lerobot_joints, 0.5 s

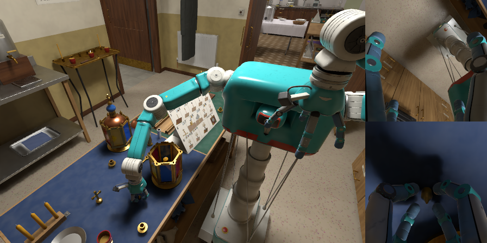R joints 50 55 -70 64 -99 65 11, 499 -441 823, 0 -1 -100, -99 -12 0, 30, tips 0 -22 123, 22 0 123, 0 21 123, -22 0 124. L joints 114 35 -59 74 -67 115 -17, 414 67 1358, 0 0 -100, 0 -100 0, 126, tips 0 73 123, 73 0 123, 0 -73 123, -73 0 123. Torso joints 543. Base. Camera 839 -11 1645, -70 -39 -60, -49 87 -1
{"right_j1.pos": 50.0, "right_j2.pos": 55.3, "right_j3.pos": -69.7, "right_j4.pos": 64.0, "right_j5.pos": -99.0, "right_j6.pos": 65.3, "right_j7.pos": 11.3, "right_grip.pos": 24, "right_thumb_x.pos": 0.0, "right_thumb_y.pos": -21.9, "right_thumb_z.pos": 122.7, "right_index_x.pos": 21.7, "right_index_y.pos": 0.0, "right_index_z.pos": 123.1, "right_middle_x.pos": 0.0, "right_middle_y.pos": 21.5, "right_middle_z.pos": 123.4, "right_ring_x.pos": -21.7, "right_ring_y.pos": 0.0, "right_ring_z.pos": 123.5, "left_j1.pos": 114.1, "left_j2.pos": 35.3, "left_j3.pos": -58.8, "left_j4.pos": 74.4, "left_j5.pos": -66.7, "left_j6.pos": 115.2, "left_j7.pos": -17.1, "left_grip.pos": 100, "left_thumb_x.pos": 0.0, "left_thumb_y.pos": 72.7, "left_thumb_z.pos": 123.1, "left_index_x.pos": 72.8, "left_index_y.pos": 0.0, "left_index_z.pos": 123.1, "left_middle_x.pos": 0.0, "left_middle_y.pos": -72.8, "left_middle_z.pos": 123.1, "left_ring_x.pos": -72.8, "left_ring_y.pos": 0.0, "left_ring_z.pos": 123.1, "t1.pos": 542.5, "forward.pos": 0.0, "left.pos": 0.0, "turn_left.pos": 0.0}

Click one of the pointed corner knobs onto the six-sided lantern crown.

{"right_j1.pos": 49.6, "right_j2.pos": 54.4, "right_j3.pos": -69.8, "right_j4.pos": 62.7, "right_j5.pos": -99.2, "right_j6.pos": 64.4, "right_j7.pos": 10.8, "right_grip.pos": 19, "right_thumb_x.pos": 0.0, "right_thumb_y.pos": -17.9, "right_thumb_z.pos": 123.7, "right_index_x.pos": 16.7, "right_index_y.pos": 0.0, "right_index_z.pos": 123.1, "right_middle_x.pos": 0.0, "right_middle_y.pos": 15.5, "right_middle_z.pos": 123.4, "right_ring_x.pos": -15.7, "right_ring_y.pos": 0.0, "right_ring_z.pos": 123.5, "left_j1.pos": 114.1, "left_j2.pos": 35.3, "left_j3.pos": -58.8, "left_j4.pos": 74.4, "left_j5.pos": -66.7, "left_j6.pos": 115.2, "left_j7.pos": -17.1, "left_grip.pos": 100, "left_thumb_x.pos": 0.0, "left_thumb_y.pos": 72.7, "left_thumb_z.pos": 123.1, "left_index_x.pos": 72.8, "left_index_y.pos": 0.0, "left_index_z.pos": 123.1, "left_middle_x.pos": 0.0, "left_middle_y.pos": -72.8, "left_middle_z.pos": 123.1, "left_ring_x.pos": -72.8, "left_ring_y.pos": 0.0, "left_ring_z.pos": 123.1, "t1.pos": 542.5, "forward.pos": 0.0, "left.pos": 0.0, "turn_left.pos": 0.0}
